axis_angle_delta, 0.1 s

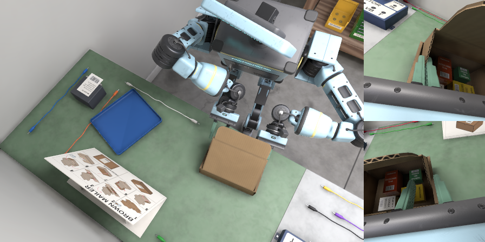R 497 -25 142, 84 -1 -55, 0 -100 1, 36. L 517 185 124, 92 3 -39, 6 -99 9, 2. Base. Camera 908 50 1232, -36 -20 -91, -40 92 -5

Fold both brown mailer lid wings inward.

right position: -1.1 0.5 1.6; rotation: -0.62 -0.63 0.46 17.8
left position: 0.0 0.0 -0.1; rotation: -0.17 0.94 -0.28 0.3; gripper: 0.0
base: 0.0 0.0 0.0
